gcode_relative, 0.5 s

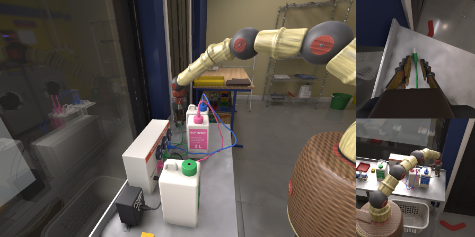R 799 -312 32, 9 -16 -98, -84 -54 1, 28. Camera 383 574 539, 39 -81 -44, -91 -41 -5

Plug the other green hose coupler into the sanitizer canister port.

G91 G1 X-0.6 Y-0.3 Z-10.4
